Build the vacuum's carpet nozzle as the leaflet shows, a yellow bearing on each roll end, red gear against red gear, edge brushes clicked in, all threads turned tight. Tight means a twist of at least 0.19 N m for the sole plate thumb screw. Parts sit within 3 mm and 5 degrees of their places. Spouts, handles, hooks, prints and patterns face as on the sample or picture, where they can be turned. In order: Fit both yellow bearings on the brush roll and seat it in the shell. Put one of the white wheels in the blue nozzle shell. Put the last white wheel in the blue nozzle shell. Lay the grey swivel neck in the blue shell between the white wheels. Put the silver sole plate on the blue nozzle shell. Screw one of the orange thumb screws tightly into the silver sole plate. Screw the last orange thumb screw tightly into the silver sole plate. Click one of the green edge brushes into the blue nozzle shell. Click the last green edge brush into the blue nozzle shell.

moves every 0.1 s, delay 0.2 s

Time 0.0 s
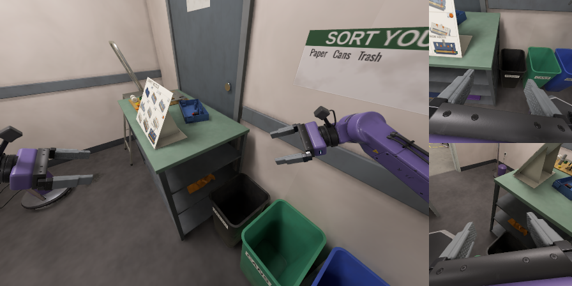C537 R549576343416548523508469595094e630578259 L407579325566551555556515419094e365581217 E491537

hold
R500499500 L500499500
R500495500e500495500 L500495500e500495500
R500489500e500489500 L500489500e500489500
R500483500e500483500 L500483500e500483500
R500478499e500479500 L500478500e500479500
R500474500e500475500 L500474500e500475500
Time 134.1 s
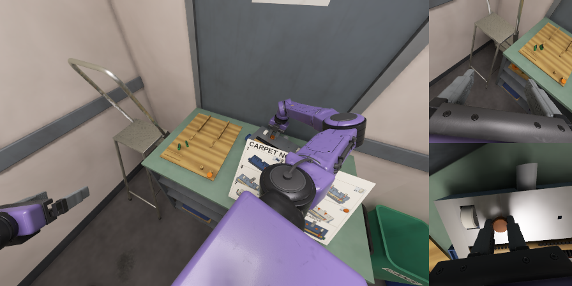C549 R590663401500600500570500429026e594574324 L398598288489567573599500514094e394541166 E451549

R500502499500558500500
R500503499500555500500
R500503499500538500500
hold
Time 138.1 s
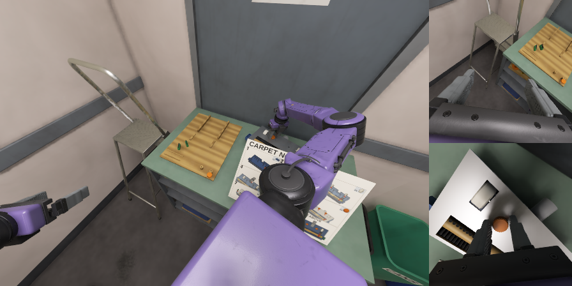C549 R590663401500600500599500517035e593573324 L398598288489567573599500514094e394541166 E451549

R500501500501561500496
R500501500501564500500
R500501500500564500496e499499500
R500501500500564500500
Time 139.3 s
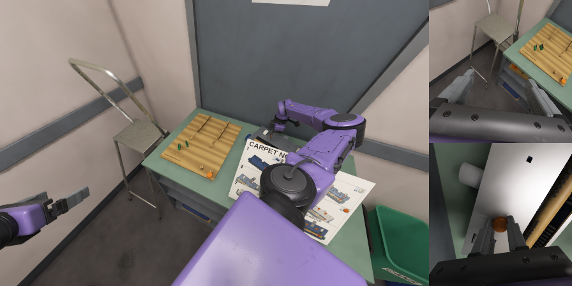C549 R590663401500600500476500403026e594575324 L398598288489567573599500514094e394541167 E451549

hold
R500502499500522500500
R500502499500545500500
R500502499500562500500
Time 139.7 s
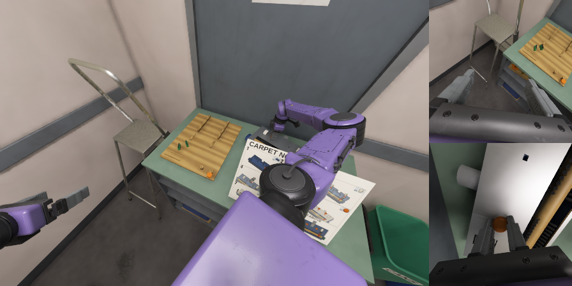C549 R590663401500600500473501404026e593574324 L398598288489567573599500514094e394541167 E451549

R500502499500565500500
R500502499500566500500
R500502499500562500500e499500500
R500502499500543500500
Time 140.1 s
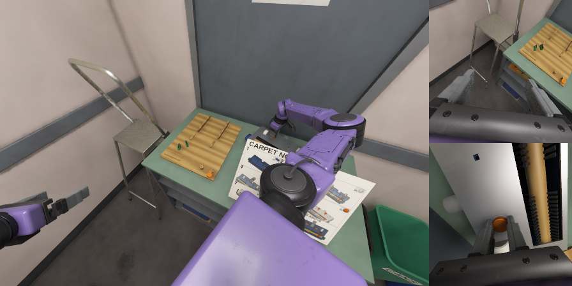C549 R590663401500600500416501446026e593575324 L398598288489567573599500514094e394541167 E451549

R500502499500521500500
R500502499500506500500
hold
hold
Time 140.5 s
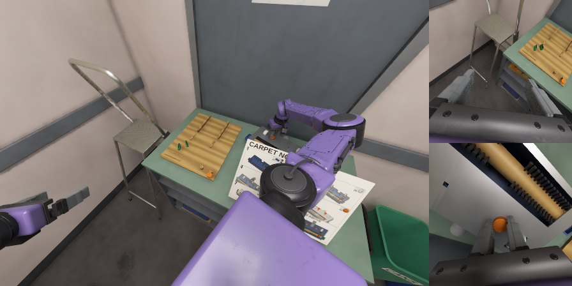C549 R590663401500600501400500492026e593575324 L398598288489567573599500514094e394541167 E451549

R500501499500477500510
R500500499500455500509
R500499500500438500500 L500500500
R500498500500436500500e498498501
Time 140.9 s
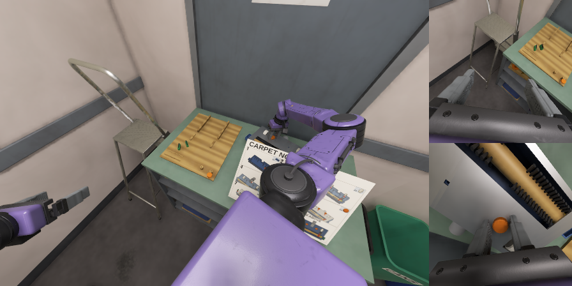C549 R590664401500600501402500479036e594575324 L398598288489567573599500514094e394541167 E451549

R500498500500435500500
R500499500500435499500
R500500500500435499500
R500500500500435499500
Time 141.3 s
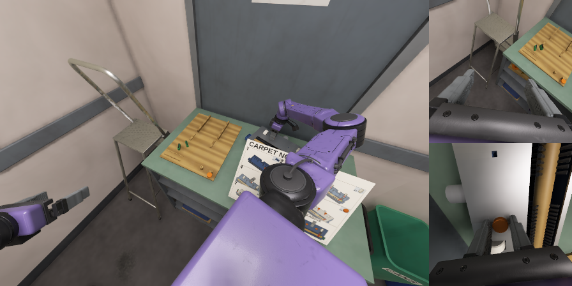C549 R590663401500600500447500415035e594574324 L398598288489567573599500514094e394541167 E451549

R500500500500435500500
R499499500500435500500e498498502
R500500500500436500500
R500500500500436500500
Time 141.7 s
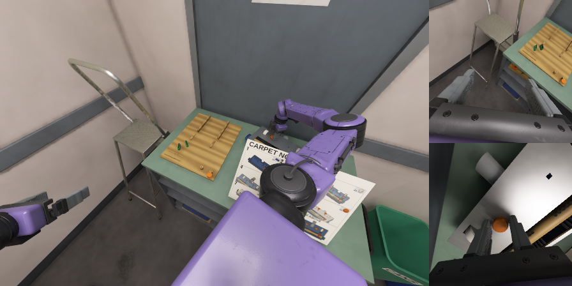C549 R590663401500600500525500403035e594575324 L398598288489567573599500514094e394541166 E451549

R500500500500435500500
R500500500500435500500
R500500500500435500500
R500500499500436500500e499498500
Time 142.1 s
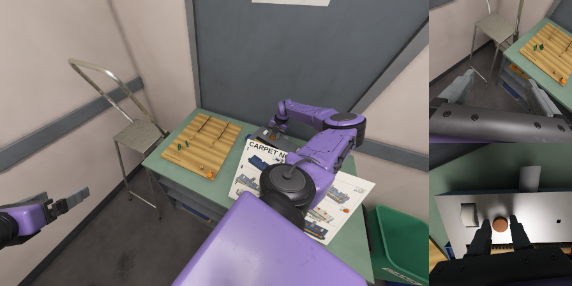C549 R590663401500600500587500450035e593574324 L398598288489567573599500514094e394541166 E451549

R500500499500435500500
R500500500500435500500
R500499500500435500500
R500499500500436500500
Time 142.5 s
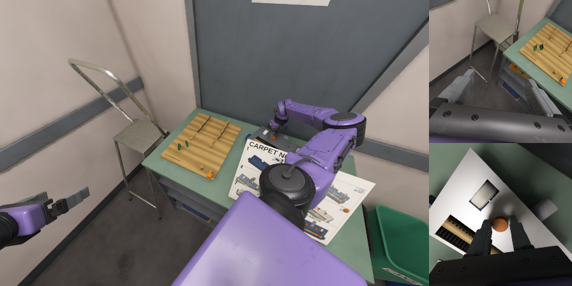C549 R590663401500600500596500528035e593574324 L398598288489567573599500514094e394541166 E451549

R500500500500435500500e498497501
R500500500500435500500
R500500500500435500500
R500500500500436500500
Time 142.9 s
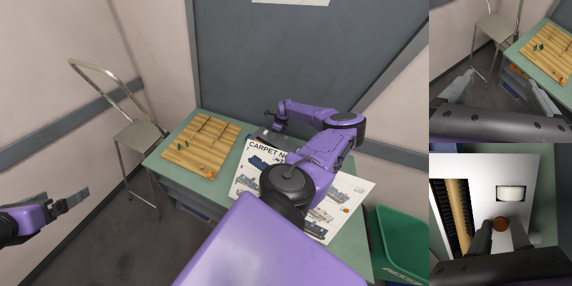C549 R590663401500600500546500589035e593574324 L398598288489567573599500514094e394541166 E451549

R500500499500436500500
R500500499500439500500
R500500500500457500500
hold
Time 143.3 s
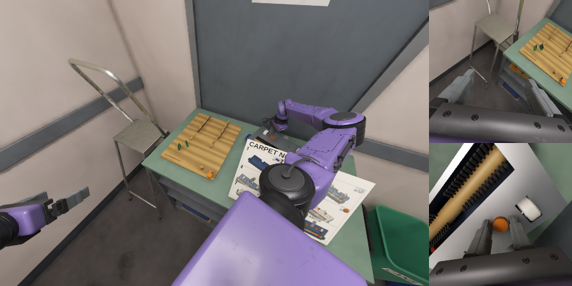C549 R590663401500600500469500595035e593574324 L398598288489567573599500514094e394541166 E451549

hold
hold
R500499499500500500500
hold
hold
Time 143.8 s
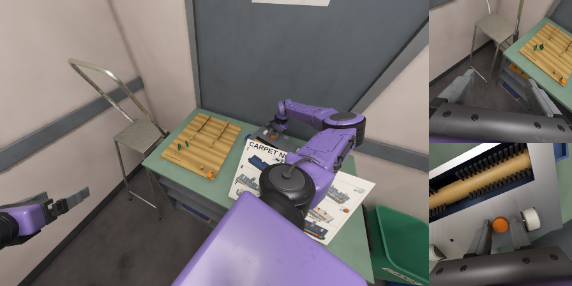C549 R590663401500600500444500583035e593574324 L398598288489567573599500514094e394541166 E451549

R500500500500522500496
R500501500500544500500e499499500
R500501500500561500496
R500500500500564500500
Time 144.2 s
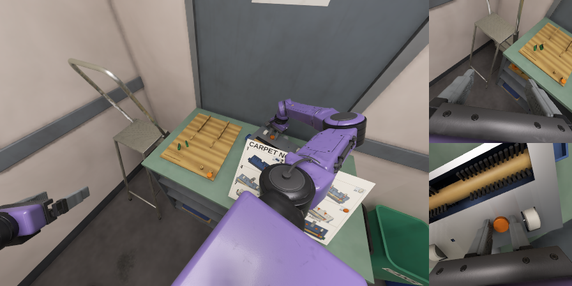C549 R590663401500600500448500586031e593574324 L398598288489567573599500514094e394541167 E451549

R500500500500565500496
R500500500500565500500e498498501
R500500500500564500496
R500500500500564500500
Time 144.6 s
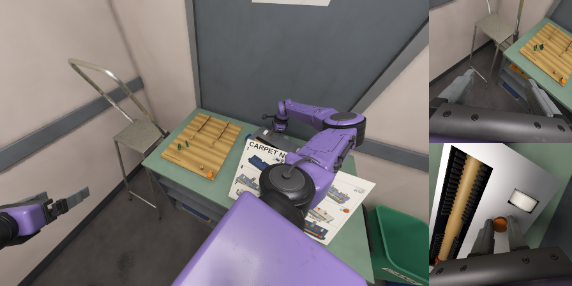C549 R590663401500600500523500597027e593574324 L398598288489567573599500514094e394541166 E451549

R500501500500564500500
R500501500500565500500
R500501499500565500500
R500501499500565500500
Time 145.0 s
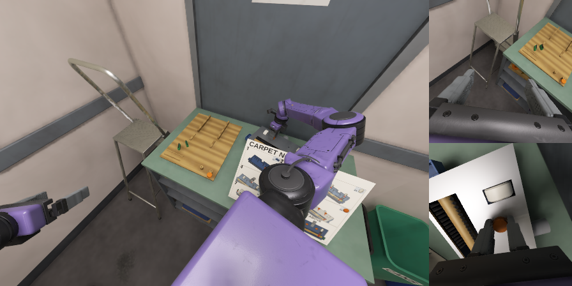C549 R590663401500600500585500552026e593573325 L398598288489567573599500514094e394541166 E451549

R500501499500565500500e499499501
R500501500500565500500
R500501500500565500500
R500501500500566500500
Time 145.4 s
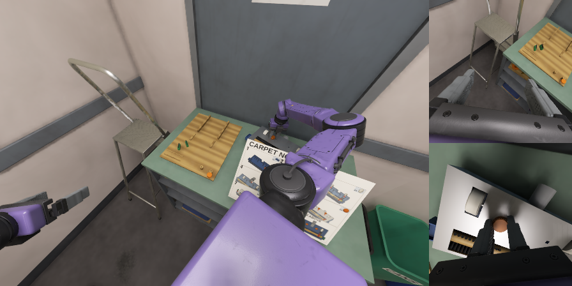C549 R590663401500600500597500475027e593574324 L398598288489567573599500514094e394541167 E451549

R500501500500566500500
R500501500500566500500
R501501500500565500500e499500500
R501501500500562500500
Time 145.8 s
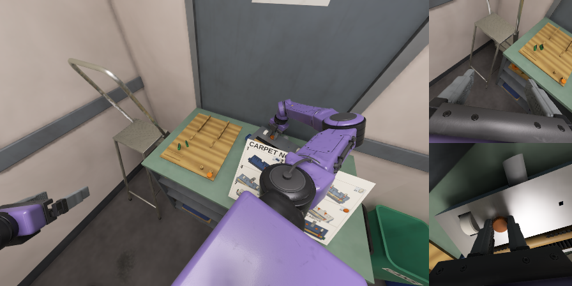C549 R590663401500600500550500413027e593574324 L398598288489567573599500514094e394541167 E451549

R501501500500543500500
R500500500500523500500
hold
hold
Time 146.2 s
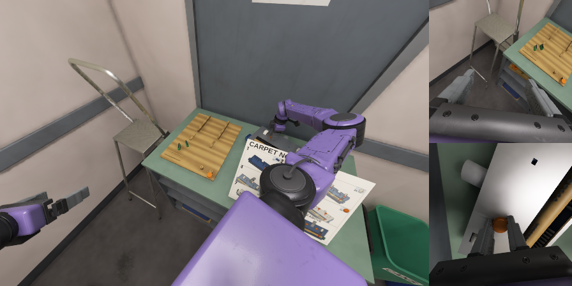C549 R590664401500600500480501402027e593574324 L398598288489567573599500514094e394541166 E451549

hold
R500500500500514500490
R500500500500526500500
R500500500500525500500
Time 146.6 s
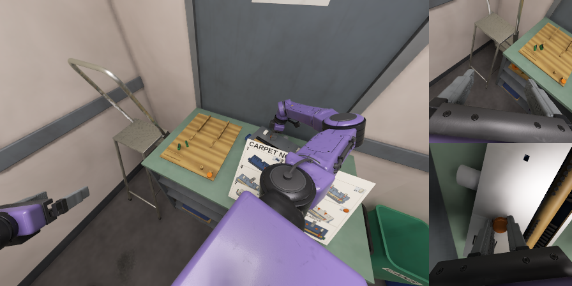C549 R590664401500600500474500403026e593574324 L398598288489567573599500514094e394541166 E451549

hold
hold
hold
hold
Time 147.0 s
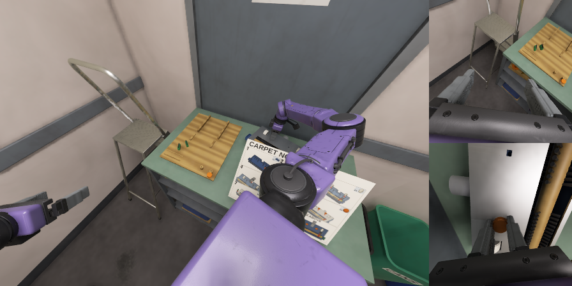C549 R590664401500600500453500412026e593575324 L398598288489567573599500514094e394541166 E451549

hold
R500500500500516500500
R500500500500527500500
R500500500500526500500
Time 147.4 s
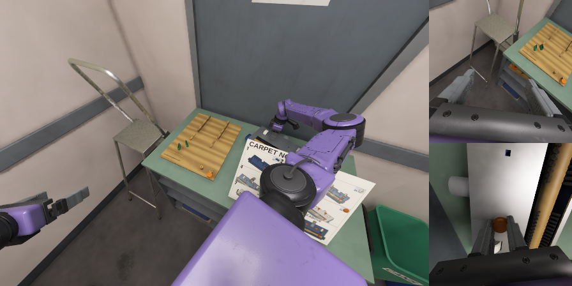C549 R590664401500600500452500412026e593575324 L398598288489567573599500514094e394541166 E451549

R500500500500515500500
hold
hold
hold
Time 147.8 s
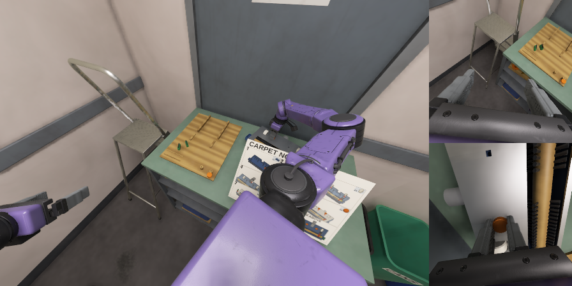C549 R590664401500600500432500426025e593575324 L398598288489567573599500514094e394541166 E451549

R500500499500501500517
hold
hold
hold
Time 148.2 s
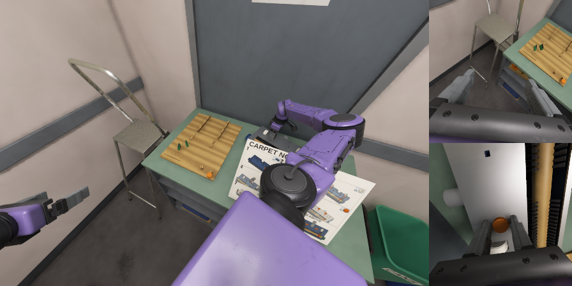C549 R590664401500600500432500427042e593575324 L398598288489567573599500514094e394541166 E451549

R500498500
R500493500e500496499
R498488501501500501500e502494497
R494483501501500502500
R485482502502499504500
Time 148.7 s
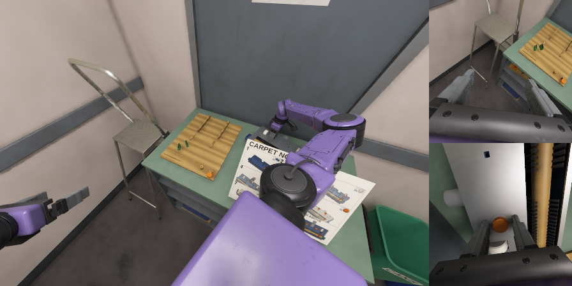C549 R590663401500600500431500427042e594575324 L398598288489567573599500514094e394541166 E451549

R473483504503497507500
R459490506504495511500
R446498509506494515500
R437505511507493518500
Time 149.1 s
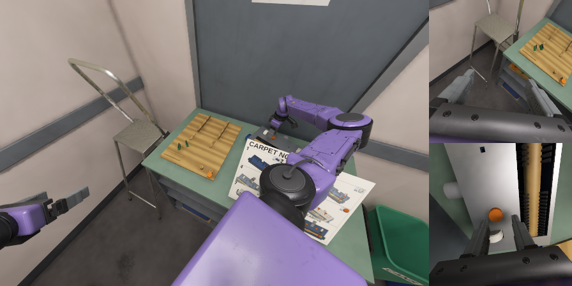C549 R586657402496600502432499427042e595573322 L398598288489567573599500514094e394541167 E451549

R432509512508493520500
R431509512509492520500
R431509511510492520500
R430509511510493520500
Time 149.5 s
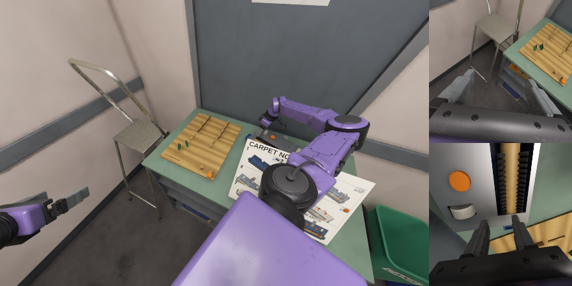C549 R565657405475597509439492421042e594576323 L398598288489567573599500514094e394541166 E451549

R430509511511493519500
R431508511511494519500
R431508511512494519500
R433507509511494516500
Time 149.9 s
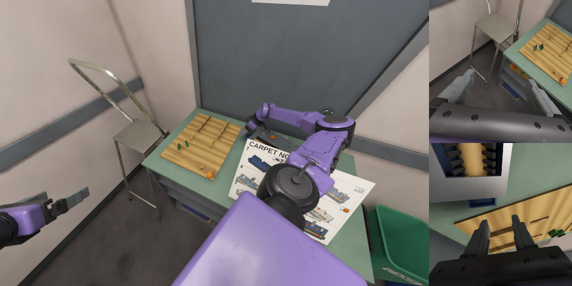C549 R540661410452586516450488414042e590579328 L398598288489567573599500514094e394541167 E451549

R435507505509494511500
R437507499507494504500
R439507492504494497500
R440506484501494489500e471496518
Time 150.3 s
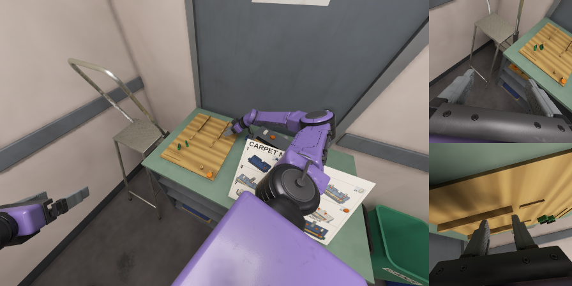C549 R515663413435572522459491409042e582580336 L398598288489567573599500514094e394541166 E451549

R442505479498493483500
R445504475497493480500
R450503474497493480500
R461502468498492480500
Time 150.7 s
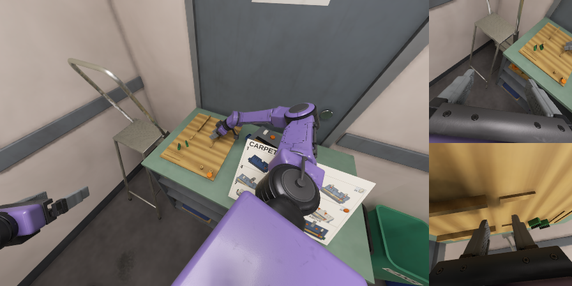C549 R494666408440578518466496406042e571578343 L398598288489567573599500514094e394541166 E451549

R474500462499490481500
R490497453500487482500
R504495446501485484500
R514493440502483485500e515486494
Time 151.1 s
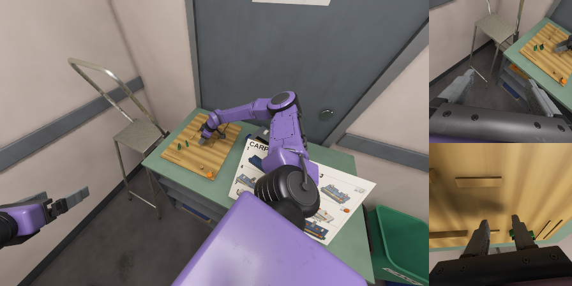C549 R479667397460591511475501403042e557571348 L398598288489567573599500514094e395541166 E451549

R519493437501482486500
R521493436501482487500
R522493435500481487500
R521493436499481487500
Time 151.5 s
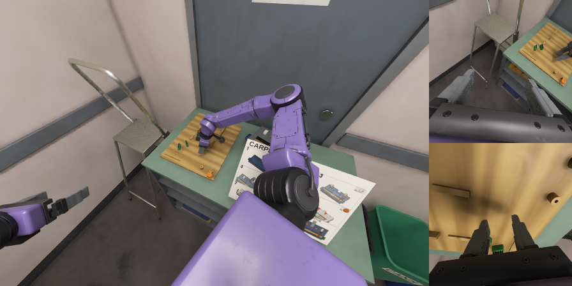C549 R481665377476597507495506400042e560566347 L398598288489567573599500514094e394541167 E451549

R521494438498482487500
R519497445498484489500
R516500454498486491500
R511503467498490493500
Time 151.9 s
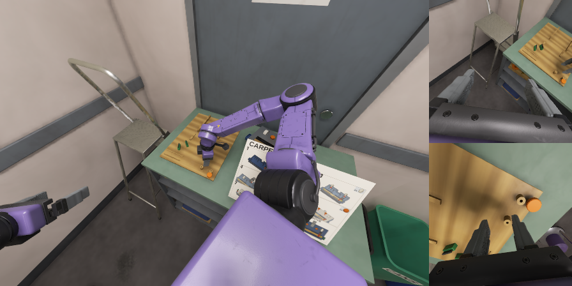C549 R488662355490599503519505402042e565564345 L398598288489567573599500514094e394541167 E451549

R507504479498494495500
R503504489
R501503495
hold
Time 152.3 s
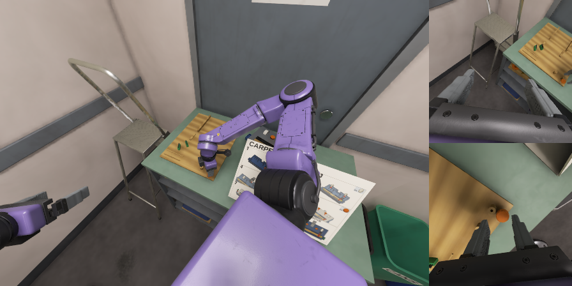C549 R493663341499600501532501405042e563561345 L398598288489567573599500514094e394541167 E451549

hold
hold
R500503501
R500507502500499501500
R500514502499499501500
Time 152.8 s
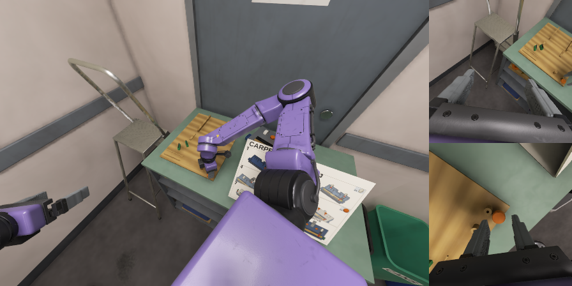C549 R493663340500600500533500406042e562561345 L398598288489567573599500514094e394541166 E451549

R500517502
R500517502
R500512501
R500507500
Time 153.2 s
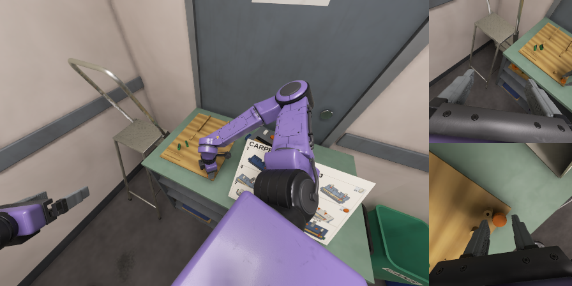C549 R493668341500600499534500406042e561563346 L398598288489567573599500514094e394541167 E451549

hold
hold
hold
hold
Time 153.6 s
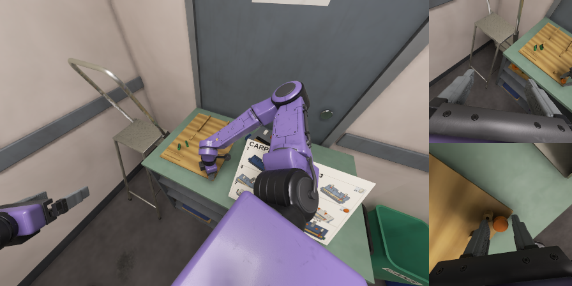C549 R493671341499600500534500406042e559563347 L398598288489567573599500514094e394541167 E451549

R500500500500500500460
R500500500500500500460
R500500500500500500460
hold
R500498500
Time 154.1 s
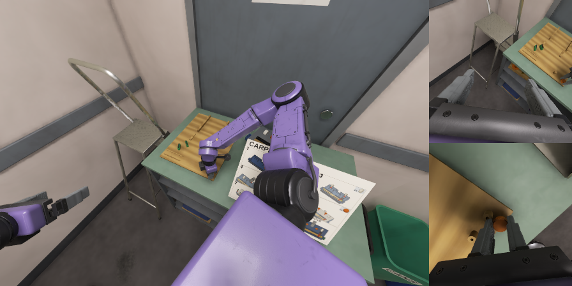C549 R493671341499600500534500406026e559563347 L398598288489567573599500514094e394541166 E451549

R500494500
R500487501500500501500
R499481503500499501500
R496478510500497503500
R491479519500495505500
